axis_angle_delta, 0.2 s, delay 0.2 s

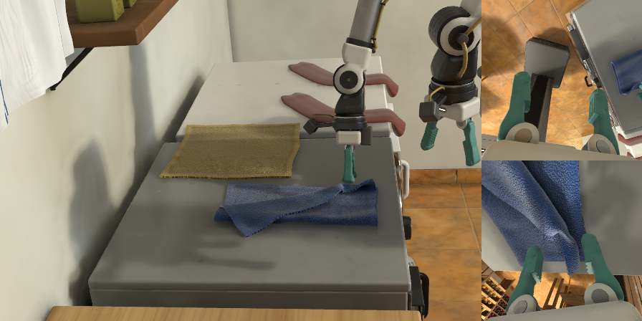R 334 -357 900, 24 20 -95, -72 -62 -31, 48. L 397 -66 1069, 0 0 -100, 0 -100 0, 72. Camera 1242 566 1566, -51 -74 -43, -79 60 -9

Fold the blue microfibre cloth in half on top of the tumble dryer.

right position: 4.9 -0.5 3.4; rotation: -0.73 0.57 0.37 9.9; gripper: 3.1
left position: 0.0 0.1 0.0; rotation: -0.92 -0.39 -0.10 0.1
